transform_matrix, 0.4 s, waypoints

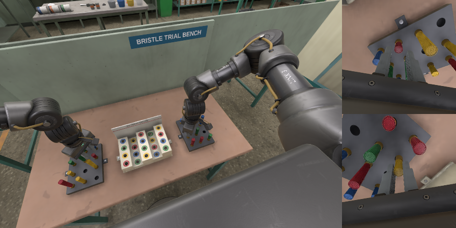R 432 -236 67, 0 0 -100, -75 67 0, 16. L 480 243 81, 0 0 -100, -77 64 0, 27. Base. Camera 122 -26 686, 58 -21 -79, -34 -94 0
right matrix: -0.667 -0.745 0.001 0.432 -0.745 0.667 -0.002 -0.236 0.001 -0.002 -1.000 0.067; gripper: 0.016
left matrix: -0.640 -0.769 0.001 0.480 -0.769 0.640 0.002 0.243 -0.002 0.001 -1.000 0.081; gripper: 0.027
base: 0.000 0.000 0.000

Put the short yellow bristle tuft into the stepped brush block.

right matrix: -0.668 -0.745 0.001 0.426 -0.745 0.668 -0.002 -0.203 0.001 -0.002 -1.000 0.131; gripper: 0.000
left matrix: -0.640 -0.769 0.001 0.480 -0.769 0.640 0.002 0.243 -0.002 0.001 -1.000 0.082
base: 0.000 0.000 0.001
